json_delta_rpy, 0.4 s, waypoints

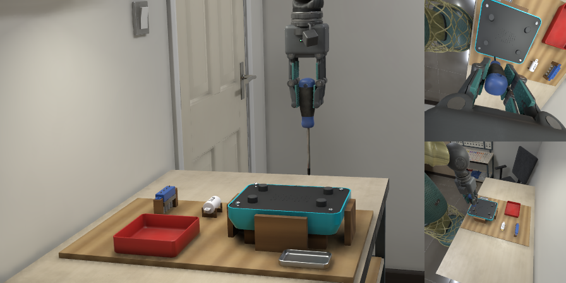R 564 -39 1131, 1 0 -100, 100 -8 1, 31. Base. Camera 395 1362 1339, 25 -95 -20, -97 -25 -4

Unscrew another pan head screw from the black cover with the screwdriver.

{"arm": {"position": {"x": -42.9, "y": 114.4, "z": 3.5}, "rotation": {"roll": 0.6, "pitch": 0.3, "yaw": -2.8}, "grip": 0.20}}
